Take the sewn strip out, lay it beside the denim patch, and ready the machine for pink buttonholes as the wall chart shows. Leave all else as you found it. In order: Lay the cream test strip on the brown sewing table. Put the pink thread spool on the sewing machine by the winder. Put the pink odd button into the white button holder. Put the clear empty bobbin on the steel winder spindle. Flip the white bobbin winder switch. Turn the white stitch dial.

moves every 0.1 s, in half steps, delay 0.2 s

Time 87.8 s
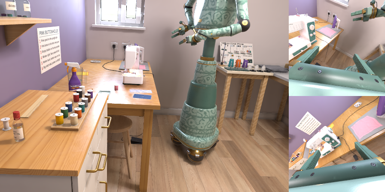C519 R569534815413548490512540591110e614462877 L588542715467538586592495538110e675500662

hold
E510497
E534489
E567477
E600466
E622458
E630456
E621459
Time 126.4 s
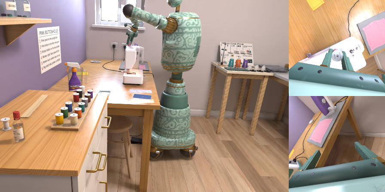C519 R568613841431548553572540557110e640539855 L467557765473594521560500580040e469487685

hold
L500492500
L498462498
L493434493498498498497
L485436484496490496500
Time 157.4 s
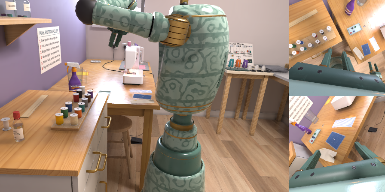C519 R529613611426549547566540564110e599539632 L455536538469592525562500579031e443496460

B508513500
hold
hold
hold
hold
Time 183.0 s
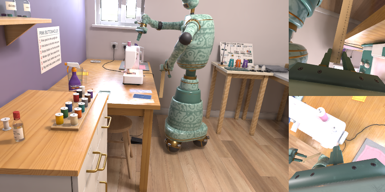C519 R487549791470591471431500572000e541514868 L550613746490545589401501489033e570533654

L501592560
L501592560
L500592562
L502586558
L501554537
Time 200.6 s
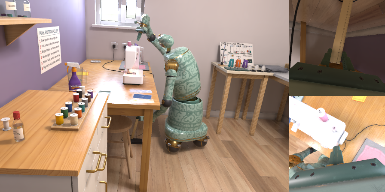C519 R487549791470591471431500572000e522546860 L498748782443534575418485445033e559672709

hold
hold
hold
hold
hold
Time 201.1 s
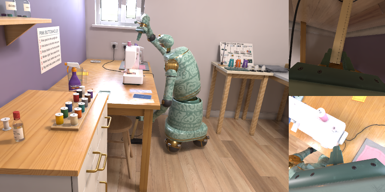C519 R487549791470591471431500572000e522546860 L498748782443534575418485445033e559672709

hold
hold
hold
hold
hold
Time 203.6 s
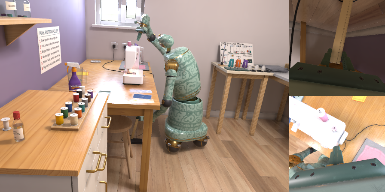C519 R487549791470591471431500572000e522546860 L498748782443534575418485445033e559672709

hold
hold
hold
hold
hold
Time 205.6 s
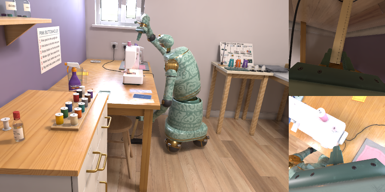C519 R487549791470591471431500572000e522546860 L498748782443534575418485445033e559672709

hold
hold
hold
hold
hold
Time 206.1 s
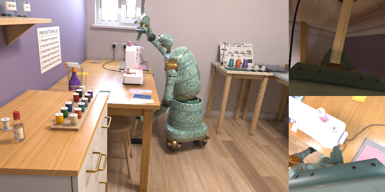C519 R487549791470591471431500572000e522546860 L498748782443534575418485445033e559672709

hold
hold
hold
hold
hold
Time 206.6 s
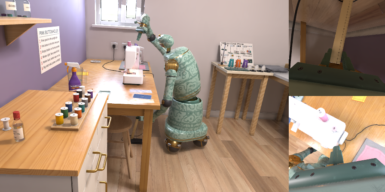C519 R487549791470591471431500572000e522546860 L498748782443534575418485445033e559672709

hold
hold
hold
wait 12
L511470498
L524436494
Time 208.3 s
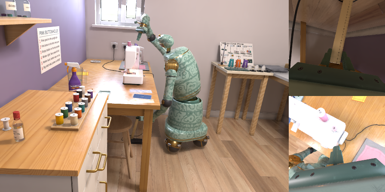C519 R487549791470591471431500572000e522546860 L498748782443535575418485445033e559672709

L545432487498508495500
L561446485500516496500
L583466478500522494500
L595478474499526491500
L603486470499528491500
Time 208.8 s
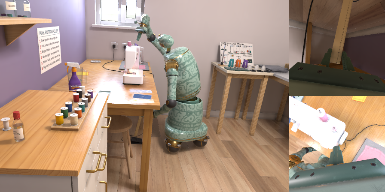C519 R487549791470591471431500572000e522546860 L511735778452539578413488453033e567666691

L604488468499528491500
L606488469498530489500
L606486469498530489500
L604486468497530490500
L597488468499526491500
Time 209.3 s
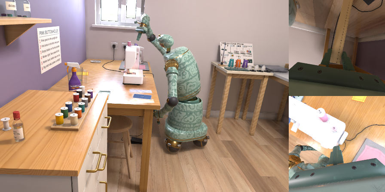C519 R487549791470591471431500572000e522546860 L537732771476544587403496476033e566656676

L563490481500518494500
L526496493
hold
hold
L502498501
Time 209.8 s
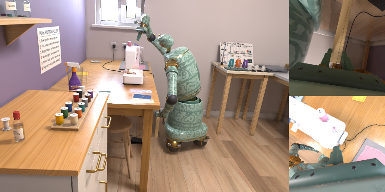C519 R487549791470591471431500572000e522546860 L550730767489545589401500488033e564651671

L502496501
R500500500 L500494500
Re499498502 L500492500e498492499
L500490500e499490502
L500486500e502488501
Re498498506 L500484500e504486501
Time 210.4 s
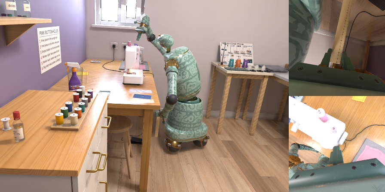C519 R487549791470591471431500572000e522545860 L550729767489545589401500488033e563650671

R500502500e498496506 L500482500e504482501
Re500494506 L500478500e504480501
Re500494506 L500476500e503478499
Re502492507 L500474500e503474499
Re502492507 L500470500e504472501
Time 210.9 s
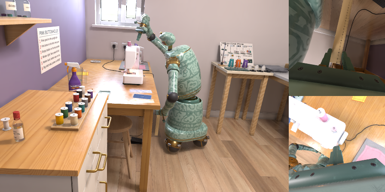C519 R487549791470591471431500572000e522544861 L550724767489545588401500488033e564645671

R502500501e501490509 L502468501e504468501
Re502492507 L502466501e504468501
Re504490508 L500464500e504466500
Re504488508 L500462500e506464500
Re505488508 L500460500e506460502
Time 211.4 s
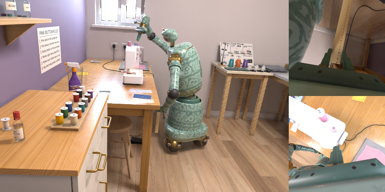C519 R486550791470591471431500572000e522541863 L550715767489545588401500488033e565637671

Re505488508 L502458501e506458502
Re508486507 L502458501e504458501
Re508486507 L500456500e504458500
Re508488507 L501454498e505456498
Re509488505 L503452499e505456498
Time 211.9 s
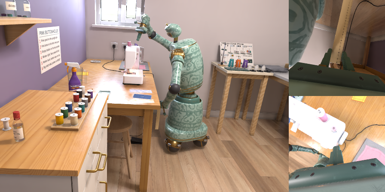C519 R486549791470591471431500572000e524538865 L550704767489545588401500488033e567626672

R502500501e509486505 L502452501e505456498
Re511486506 L500452500e504456500
R502500501e511486506 L500454500e504456500
Re511486504 L500456500e504458501
Re509486504 L502458501e504458501
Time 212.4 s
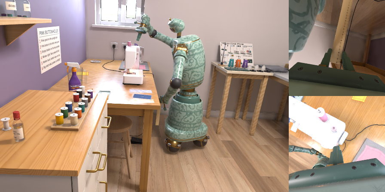C519 R487549791470591471431500572000e527534867 L550692767489545588401500488033e568614671

Re512486502 L502458501e506458502
Re512484502 L500456500e506458502
Re512484502 L500458500e505458504
Re512484502 L500456500e504456501
Re512484502 L502458501e504456501
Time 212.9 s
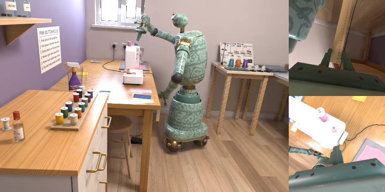C519 R487550791470591471431500572000e529530868 L550681767489545589401500488033e570603672

Re512484502 L502458501e504458501
R502498501e512484502 L500460500e505460504
R502498501e513484500 L500458500e506458502
Re513484500 L502456501e506456502
Re513484500 L502456501e504456501
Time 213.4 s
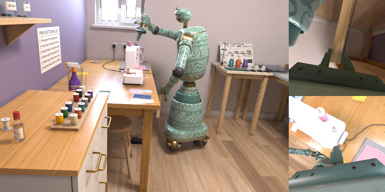C519 R487549791470591471431500572000e533526868 L550670767489545588401500488033e571592672

Re513484500 L503458499e503458503
Re513482500 L500460500e505458504
R502498501e513482500 L500462500e504458506
Re513482499 L503464499e504460506
Re513482499 L503464499e506460507
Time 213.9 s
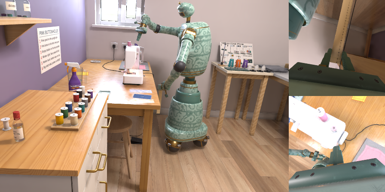C519 R487549791470591471431500572000e536521868 L550659767489545589401500488033e572581673

Re511484498 L500466500e506464507
R503498499e509486499 L500470500e503470503
Re507488498 L502472501e502474501
Re507488498 L500474500e502474501
Re507490498 L500476500e504476501
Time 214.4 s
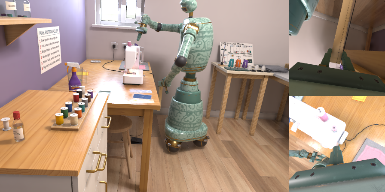C519 R487549791470591471431501572000e539518868 L550651767489545589401500488033e573572674

Re506492500 L500480500e504480501
Re504492500 L500482500e502484501
L500484500e500486500
L502486501e502488501
R502496501 L503490499e502492501
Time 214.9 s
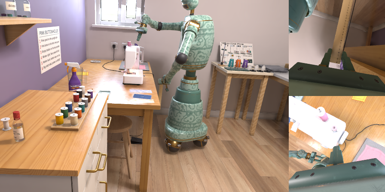C519 R487549791470591471431501572000e540515868 L550646767489545588401500488033e574567675

Le502496501
hold
hold
R493504495503502499500
R486508491506502496500
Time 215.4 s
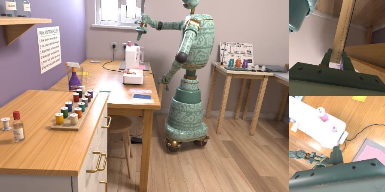C519 R487549791470591471431501572000e541515868 L550645767489545588401500488033e574566675

R482512487507502494500
R482512487507502494500 L500498500
R482512487507504494500
R483512487507504494500
R479520482506502496500 L500498500
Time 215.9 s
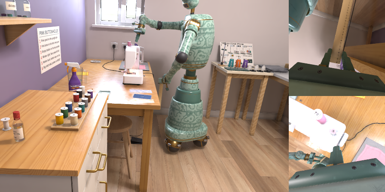C519 R482553788474594476433500574000e538513859 L550645767489545588401500488033e574566675

R476528478503502497500
R481528482
R490522488
R496510488
R501502485
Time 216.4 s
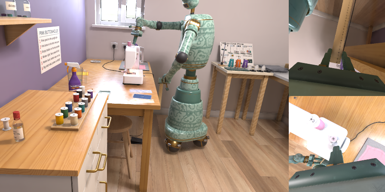C519 R477559784477595480434500575000e537514850 L550645767489545588401500488033e574566675

R502500484
R502498484
R500498487
hold
hold
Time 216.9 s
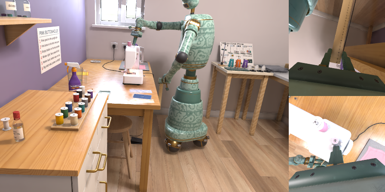C519 R477559780477595480434500575000e537514847 L550645767489545588401500488033e574566675

R523486500501506503510
R545474500505514504516
R553480494506524507500
R548496486507530509512
R544506478507534509500
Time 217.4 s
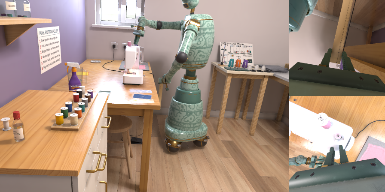C519 R484556780472595484441496581016e537512850 L550645767489545589401500488033e574566675

R543506476507534509511
R544506478507534509500e496478464
R544506478509534510511e498466459
R544508480509534510500e499462451
R542510479507534509510e502464449
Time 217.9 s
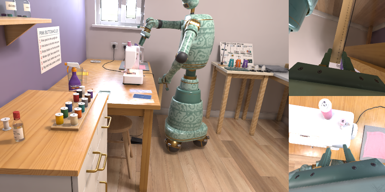C519 R496558774461592501470486594050e536508843 L550645767489545588401500488033e574566675

R537516482507532509500e504472448
R526524488506528507507e505486453
R505546498505518504500e503512469
R486566508502508501500
R478566513500504500500
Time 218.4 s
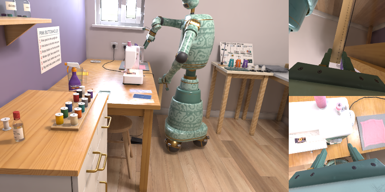C519 R503564770457589517496479598067e537503832 L550645767489545589401500488033e574565675

R479554511
R480544507
R482538508
R489522507e500508500
hold
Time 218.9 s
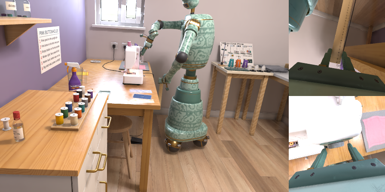C519 R497579773457589518498479598067e537513832 L550645767489545588401500488033e574565675

hold
R503498499500500500494
hold
R500500500500500500494
hold
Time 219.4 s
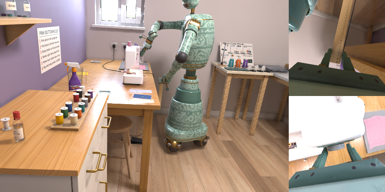C519 R497580773457589518498479598061e537513831 L550645767489545588401500488033e574565675

R500498500500500500494
hold
R502498501500500500494
hold
hold
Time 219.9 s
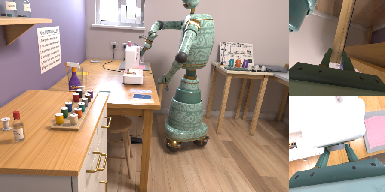C519 R497580773457589518497479598050e537513831 L550645767489545589401500488033e574565675

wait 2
R500498500487500500500
R501498498474500501500e495508547
R501498498466500500500e497510561
R501498498463500501500
R501500498461500500500
R501500498462500499500
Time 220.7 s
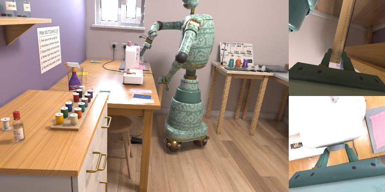C519 R497580773458591501497498600050e537516843 L550645767489545588401500488033e574565675

R501498498468500499500
R503498499475500499500
R502498501481500499500
R502500501487500500518
hold
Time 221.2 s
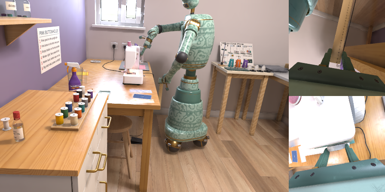C519 R497580772458587474497527596050e539525856 L550645767489545588401500488033e574565675

hold
hold
hold
hold
R514472509 L499462474
R529446519500498500500 L498424448500502500500
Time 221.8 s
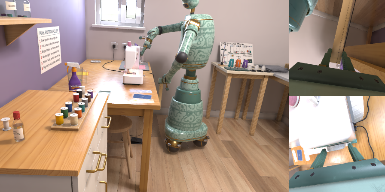C519 R497580772458586471497531595068e540526857 L550645767489545588401500488033e574565675

R537438533504492501500 L498406437
R540448547506486502500 L500406438
R544460566510476502500 L499406440
R550468578515468501500 L497406439
R552474584516466502500 L498406437
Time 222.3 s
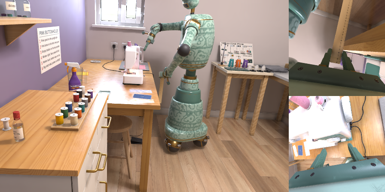C519 R506567782460587470487527596068e542517870 L550623752489546588401500488033e575545658

R551474585516466502500 L498406437
R551474585516464502500e548456578 L500406438
R551474585516464502500 L498404437501502498500
R551474585516464502500 L498404437
R551474585518464503500 L498406437
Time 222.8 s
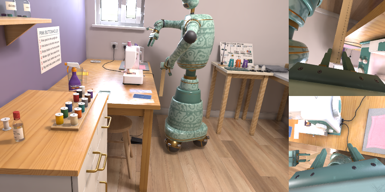C519 R519560804466590472457512590068e553507891 L549599736490546588401500488033e582520647

R551474585516464502500 L500406438
R549476580517468500500 L498406437
R533486553511480500500 L499410440501502503500
L499418440500504504500
L499430440499508508500
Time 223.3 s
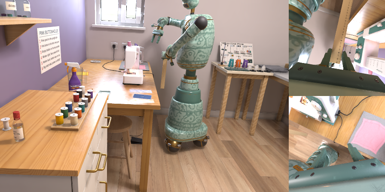C519 R530554824471592475434500575068e570501906 L549575720490546588401499489033e597497645

L498442442500512513500
L500452444498514516500
L503462446497516520500
L505468446496520522500
L503472446495520524500
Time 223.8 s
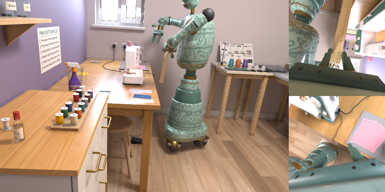C519 R530555824472593475434500575068e570501906 L549560705493547588401487499033e606486648

L503478448495522524500
L504482448495522526500
L504486450494524528500
L504488450493524529500
L504490450494524528500
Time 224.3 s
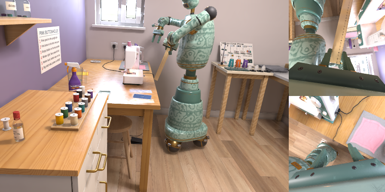C519 R530555824472593475434500575068e570501906 L550554691499551586408465520033e609485649

L504490450493524529500
L504490450493524529500e505510498
L504490450493524529500
L504490450494526528500
L504490450494526528500
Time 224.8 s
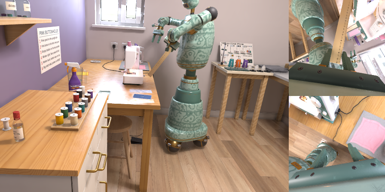C519 R530555824472593475434500575068e570501906 L551552677503557582427445541033e611486649

L504492450495524530500
L504492450495524530500
R502498501 L504490450493524529500
L502490449493524529500
L500490453493524529500
